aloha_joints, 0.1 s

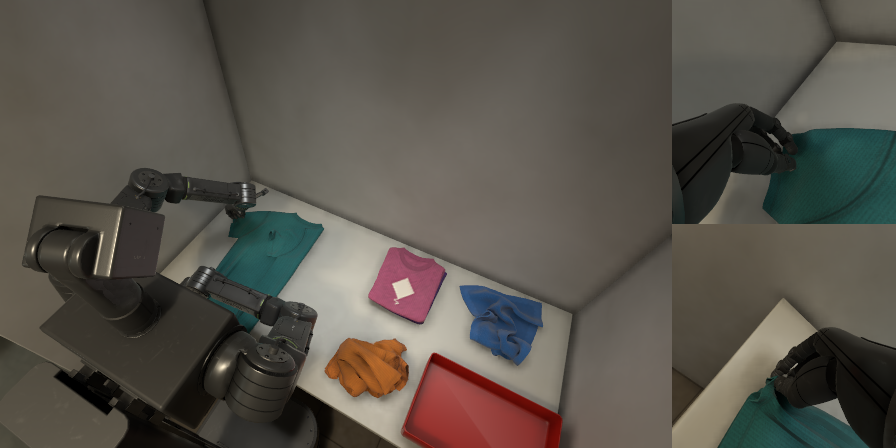R joints 38 -9 -92 86 33 -56 9, 241 256 30, 0 0 -100, 4 100 0, 0, tips 13 42 101, 19 48 106, 2 47 105, -10 41 103, -23 43 92. L joints 80 33 -117 69 60 -74 128, 585 315 51, -1 -4 -100, -25 -97 4, 0, tips 11 -38 105, 22 -48 103, 3 -47 104, -11 -49 103, -23 -49 92. Torso joints 794. Base. Camera -13 -396 1069, 55 29 -78, 46 -89 -1
[1.395, 0.569, -2.048, 1.204, 1.054, -1.299, 2.226, 0.00, 0.011, -0.038, 0.105, 0.022, -0.048, 0.103, 0.003, -0.047, 0.104, -0.011, -0.049, 0.103, -0.023, -0.049, 0.092, 0.666, -0.150, -1.612, 1.506, 0.578, -0.969, 0.153, 0.00, 0.013, 0.042, 0.101, 0.019, 0.048, 0.106, 0.002, 0.047, 0.105, -0.010, 0.041, 0.103, -0.023, 0.043, 0.092, 0.794, 0.000, 0.000, 0.000]

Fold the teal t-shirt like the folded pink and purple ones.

[1.389, 0.566, -2.056, 1.197, 1.042, -1.312, 2.241, 0.15, 0.009, -0.028, 0.106, 0.022, -0.052, 0.103, 0.003, -0.051, 0.105, -0.011, -0.050, 0.103, -0.023, -0.052, 0.092, 0.666, -0.150, -1.612, 1.506, 0.578, -0.969, 0.153, 0.00, 0.018, 0.066, 0.085, 0.016, 0.028, 0.096, 0.004, 0.037, 0.100, -0.010, 0.041, 0.102, -0.023, 0.043, 0.092, 0.794, 0.000, 0.000, 0.000]
